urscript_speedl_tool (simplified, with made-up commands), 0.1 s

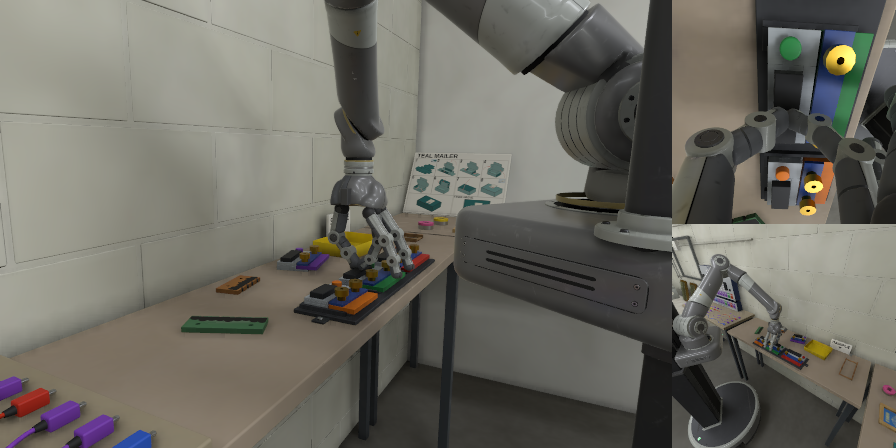R 47 228 908, 0 100 0, 89 0 -46, 0, tips 0 -6 173, 30 101 174, 0 10 176, -30 96 175. Base. Camera 1085, 0 17 99, 100 -1 0

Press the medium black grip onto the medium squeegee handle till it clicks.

speedl(in_tool([0.000, 0.001, -0.060, 0.00, 0.00, 0.00]), a=5)
rq_move(255)
set_thumb([0.000, -0.260, 0.100])
set_index([0.000, 0.096, -0.058])
set_middle([0.000, 0.290, 0.150])
set_ring([0.000, 0.102, -0.058])
set_base([0.000, 0.000, 0.00])
